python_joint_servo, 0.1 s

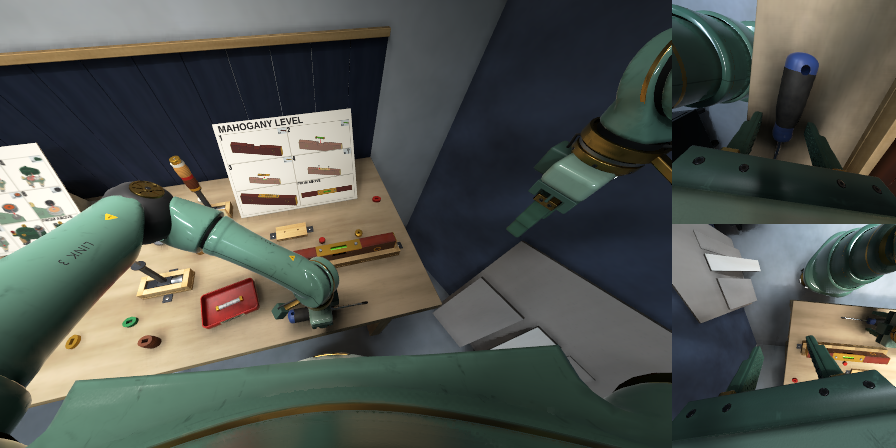R joints 120 80 -104 135 142 -119 68, 304 -332 341, 0 -2 -100, -46 89 -2, 60. L joints 75 9 -124 106 79 -74 -131, 267 24 16, 0 0 -100, 99 13 0, 59. Torso joints 442. Base. Head -4 54. Camera 108 -5 629, 58 -4 -81, -6 -100 0
right.servo_j([2.101, 1.398, -1.816, 2.351, 2.483, -2.084, 1.187])
right.gripper.move(0.060)
left.servo_j([1.305, 0.162, -2.157, 1.859, 1.386, -1.287, -2.291])
left.gripper.move(0.059)
torso.move(0.442)
base.move(0.000, 0.000, 0.000)
head.move(-0.063, 0.950)

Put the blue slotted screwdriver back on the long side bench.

left.servo_j([1.319, 0.167, -2.154, 1.876, 1.397, -1.293, -2.285])
head.move(-0.064, 0.949)
